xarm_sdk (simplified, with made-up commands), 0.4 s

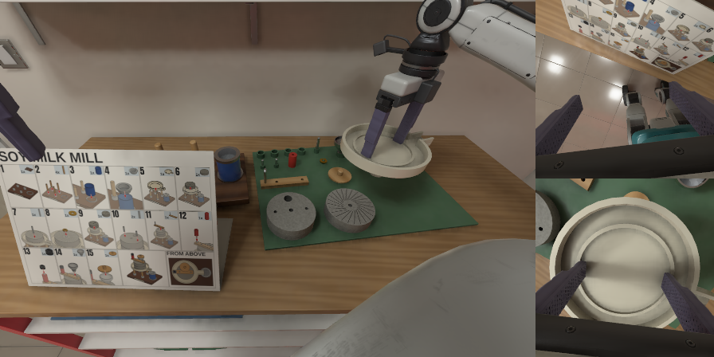R 376 -507 199, 0 0 -100, 2 -100 0, 112. L 416 145 373, 0 0 -100, 0 -100 0, 128. Base. Head -30 43. Camera 142 -42 494, 63 -37 -68, -50 -87 0
right.set_servo_cartesian([376.5, -507.0, 198.6, -179.8, 0.1, 1.1])
right.set_gripper_position(741)
left.set_servo_cartesian([416.2, 144.9, 373.1, -179.9, 0.0, 0.0])
left.set_gripper_position(850)
base.move(0.0, 0.0, 0.0)
head.move(-30.1, 43.1)

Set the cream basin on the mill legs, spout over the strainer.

right.set_servo_cartesian([376.0, -506.6, 201.7, -179.9, 0.0, 1.1])
right.set_gripper_position(819)
left.set_servo_cartesian([415.6, 145.5, 373.2, -179.9, -0.1, 0.0])
base.move(0.0, 0.0, 0.5)
